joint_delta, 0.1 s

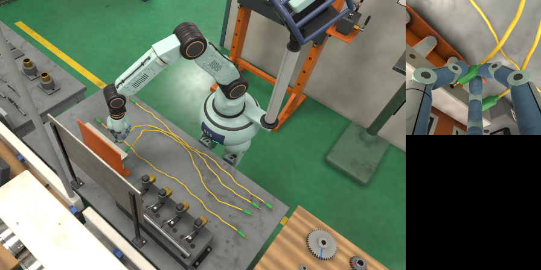R joints 26 27 96 5 49 -137, 461 -223 972, 2 0 -100, -32 95 -1, 11, tips 0 -16 147, 10 9 146, -8 8 145. Torso joints 280. Base. Camera 980 515 2117, -53 -33 -78, -63 77 10

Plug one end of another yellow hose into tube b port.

R496506489497501506489t500512494i490492493m507492495 B500500500
